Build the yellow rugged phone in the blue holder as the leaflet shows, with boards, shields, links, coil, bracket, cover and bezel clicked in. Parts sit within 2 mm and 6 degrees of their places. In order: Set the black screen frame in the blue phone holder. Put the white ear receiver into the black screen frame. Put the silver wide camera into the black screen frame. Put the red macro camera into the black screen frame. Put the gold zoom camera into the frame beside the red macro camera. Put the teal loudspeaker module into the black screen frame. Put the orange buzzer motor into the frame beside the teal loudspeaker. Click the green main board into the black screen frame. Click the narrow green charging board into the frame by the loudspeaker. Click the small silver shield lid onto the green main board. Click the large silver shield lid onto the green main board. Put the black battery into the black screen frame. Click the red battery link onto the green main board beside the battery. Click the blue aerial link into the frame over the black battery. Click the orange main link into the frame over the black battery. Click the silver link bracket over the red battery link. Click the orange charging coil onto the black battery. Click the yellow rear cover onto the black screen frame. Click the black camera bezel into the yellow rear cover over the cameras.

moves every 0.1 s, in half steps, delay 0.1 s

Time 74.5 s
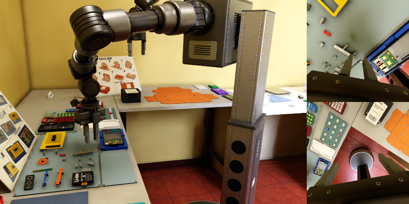C515 R480536629500600500556500583110e535434646 L437606489501600500562499578028e458498445

L408498405499420503500
L410500407499422503500
L407500403498422501500
L411502408500426500500
L423506422500436500500
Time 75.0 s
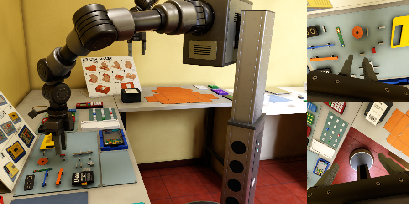C515 R480536629500600500556500583110e535434646 L415606466500600500501500600028e458499445

L441514439498450501500
L465526466498470501500
L485532486
L497524499
L501510502
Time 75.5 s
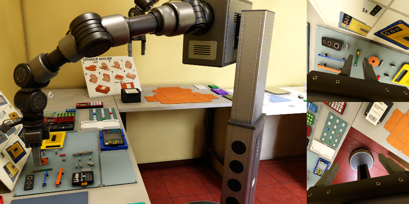C515 R480536630500600500556500583110e535434646 L405611455500600500470500595028e455505451

hold
hold
hold
L502512499500500500489e496500505
L502524499
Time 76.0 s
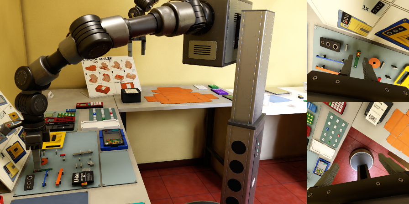C515 R480536629500600500556500583110e535434646 L405612455500600500471500596028e455505452

L501526502
L501518502
L501510502
hold
L500500500
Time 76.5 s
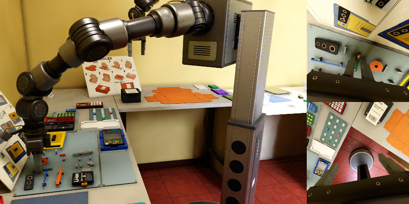C515 R480536629500600500556500583110e535434646 L405616455500600500471500596017e454507454

L500500500498500501483
hold
hold
hold
hold
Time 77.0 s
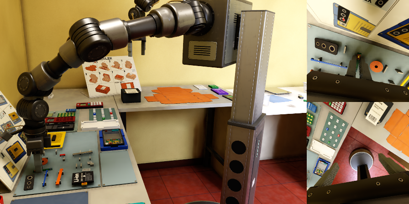C515 R480536630500600500556500583110e535434646 L405616455500600500471500596010e454507453

hold
L500476500
L503454505
L516444528503502501500
L535452558503502501500
L551468589504502502500
L561486606504504502500
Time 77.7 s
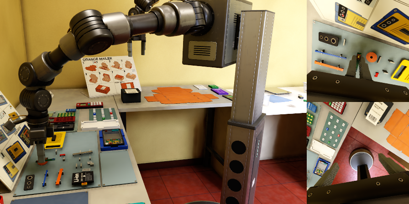C515 R480536629500600500556500583110e535434646 L409607463499600501472499596010e457500446

L566498615504504502500
L568502618505504504500
L567502616505502504500e486502519
L568500618507502503500
L567498616506504501500
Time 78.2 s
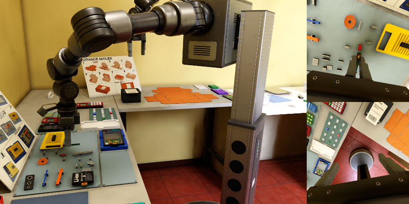C515 R480536629500600500556500583110e535434646 L425606490495600504474495596010e456500448

L568500613504504502500
L567500616504504502500
L568502618505504504500
L567500616505504504500
L567502612504504502500e464524590
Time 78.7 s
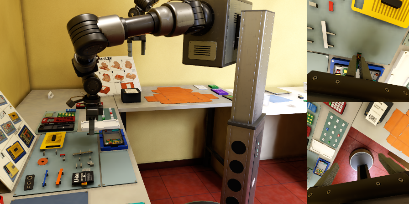C515 R480536629500600500556500583110e535434646 L441606519493599508477491597010e449506462

L557506597504502502500
L545516576503502501500
L524526542
L509532516
L500524500501500502500
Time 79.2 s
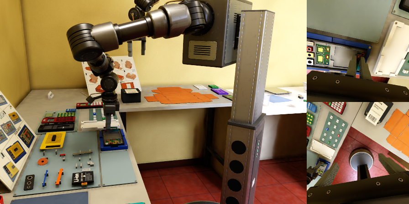C515 R480536630500600500556500583110e535434646 L452610537492599510479489597010e444512477

hold
hold
hold
L501502502
L503504501
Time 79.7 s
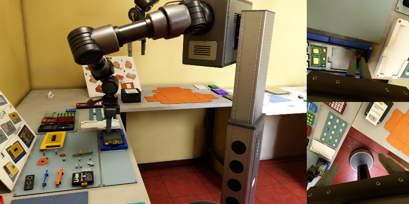C515 R480536630500600500556500583110e535434646 L452612537492599511479488597010e445513477

L503506501
L503504501
L501504502
L501504502
L502504499
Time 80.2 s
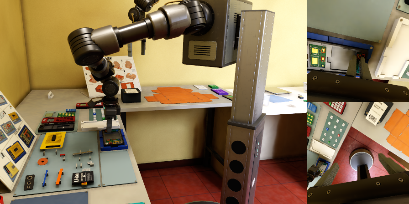C515 R480536630500600500556500583110e535434646 L452613537492599511479488597010e445514478

L503502498
L505502497
L505502497500502500510
L504502499499502498504
hold
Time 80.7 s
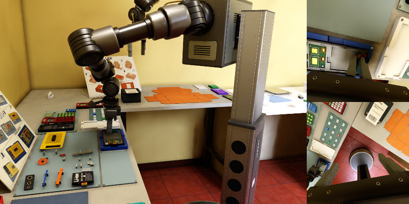C515 R480536630500600500556500583110e535434646 L452613537491599511480488597012e445514477

L501500502
hold
hold
hold
L500494500
L500490500500504500521
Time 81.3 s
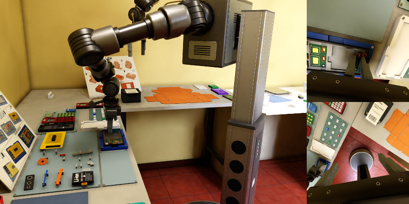C515 R480536630500600500556500583110e535434646 L453613537492599510480488597014e445514477

L503488501499524498500
L506490501496550498500
L507494500494574499500
L509498499493590497500e491482518
L509500499492598498500e490484524
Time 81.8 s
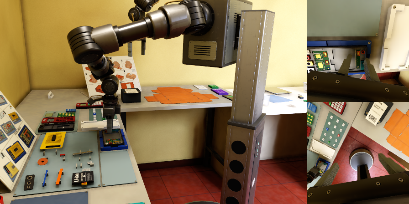C515 R480536630500600500556500583110e535434646 L454611537497599510516491598035e444512478

L508498502492600498500e489486530
L507500500491600501500
L507500500492598503500
L504500499493594505500
L504500499493586505500
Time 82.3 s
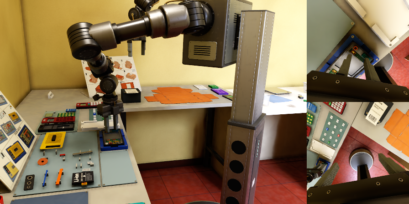C515 R480536630500600500556500583110e535434646 L456611537502600503584497555035e442509485

L502504499495560503500
L502508499498534501500
L502514499500512500500
L500516500e500504507
L500518500
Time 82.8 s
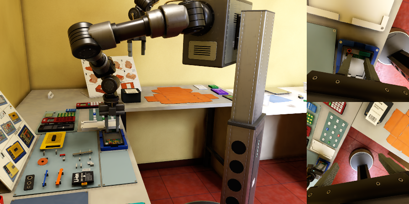C515 R480536630500600500556500583110e535434646 L456613537500600500598500521035e441510488

L500518500
hold
hold
hold
hold
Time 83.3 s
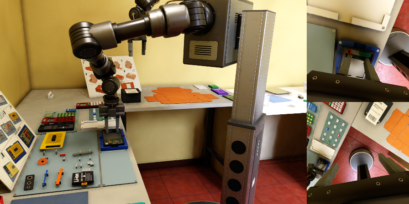C515 R480536629500600500556500583110e535434646 L456614537500600500598500521035e441510488

hold
L502496499
L500474493500498500488
L494458466
L487454431500496500500
L485470396500494500500
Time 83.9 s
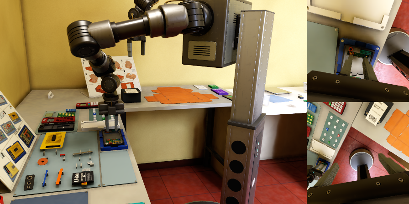C515 R480536630500600500556500583110e535434646 L455609533500600500598500521023e442505481

L481486380500494500500
L477498368500494500500
L476502369500492500500
L476502369500492500500e563476387
L479500369500492500500e565472400
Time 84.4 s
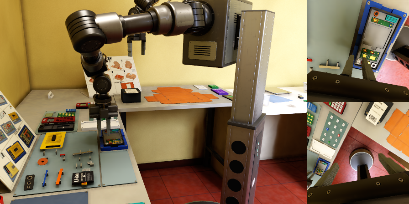C515 R480536629500600500556500583110e535434646 L450606503500600500596500527023e454500451

L479498369500494500500
L480500375500494500500
L481506394498494501500
L484514416
L491526451
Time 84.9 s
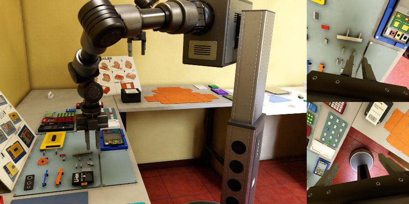C515 R480536629500600500556500583110e535434646 L445607474500600500595500532023e468495434

L496532481
L500524500500500500500
hold
hold
hold
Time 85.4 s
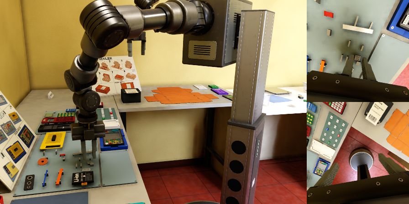C515 R480536630500600500556500583110e535434646 L445612470500600500595500532023e467496435

L502510499500498500500
L500522500
L500524500500498500500
L498518501
L500508500
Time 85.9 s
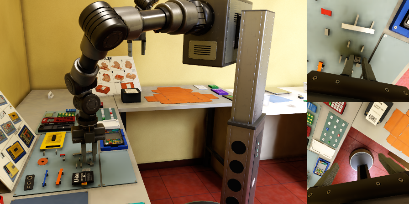C515 R480536630500600500556500583110e535434646 L445615470500600500594500533023e466498436

hold
hold
L500500500500500500477
L500500500
hold
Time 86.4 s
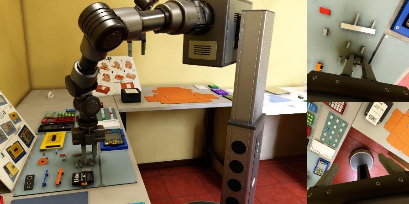C515 R480536630500600500556500583110e535434646 L445616470500600500594500534023e466498436

hold
hold
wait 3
L501476502
L503454508
L510446536500502500500
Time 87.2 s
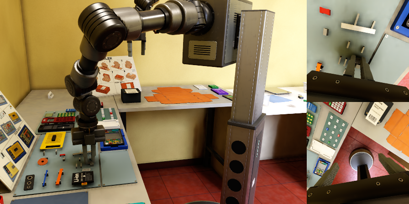C515 R480536630500600500556500583110e535434646 L445613470500600500594500534015e467497435

L521456570500506500500
L529472603500510500500
L534490620499512498500e438514569
L538500629499512498500e427520591
L536502628500512500500e427520603
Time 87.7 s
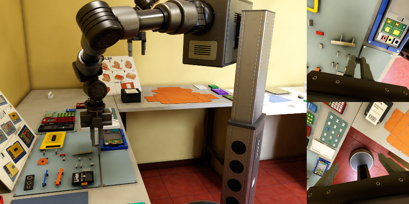C515 R480536629500600500556500583110e535434646 L451606490500600500596500527015e457498446

L535506607502510499500
L529512589502508499500
L518522551
L509530523
L501524504500500500500
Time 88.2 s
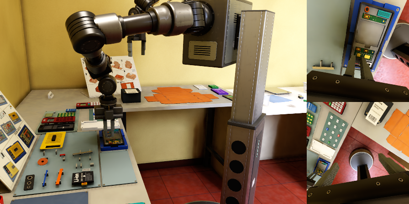C515 R480536630500600500556500583110e535434646 L457609512500600500598500521015e448504463

hold
hold
hold
L500502500
L500506500
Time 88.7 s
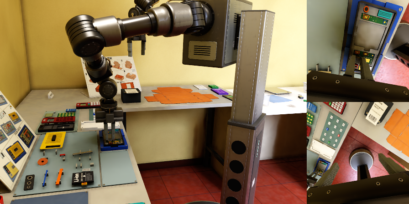C515 R480536630500600500556500583110e535434646 L457611512500600500598500521015e448505463

L500508500
L500506500
L500504500
L500504500500500500510
L500502500500500500505
